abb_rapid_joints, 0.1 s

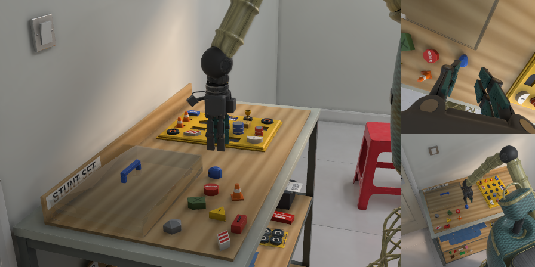R joints 136 -5 29 108 -30 -34 50, 657 56 914, 0 0 -100, 1 -100 0, 42. Torso joints 628. Camera 295 1398 1512, 27 -88 -38, -96 -28 -3
MoveAbsJ [136.0,-5.0,28.7,107.8,-29.8,-34.1,49.5], vmax, fine, tool0;
g_MoveTo 42.3;
Set_torso [628.5];

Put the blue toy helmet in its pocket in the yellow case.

MoveAbsJ [133.9,-6.9,28.6,106.6,-29.7,-32.3,50.0], vmax, fine, tool0;
